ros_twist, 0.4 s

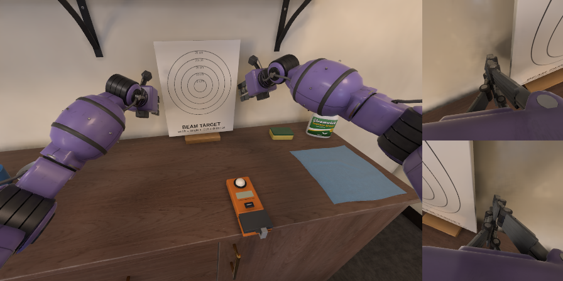R 902 -280 1052, 81 19 -56, 23 -97 0, 0. L 903 82 1017, 80 -20 -56, -23 -97 0, 0. Camera 205 -16 1318, 80 -15 -58, -18 -98 0

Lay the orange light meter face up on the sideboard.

right_twist: {linear: {x: -0.009, y: 0.001, z: 0.000}, angular: {x: 0.00, y: 0.00, z: 0.00}}
right_gripper: {position: 0.000}
left_twist: {linear: {x: -0.022, y: 0.003, z: 0.000}, angular: {x: 0.00, y: 0.00, z: 0.00}}
left_gripper: {position: 0.000}
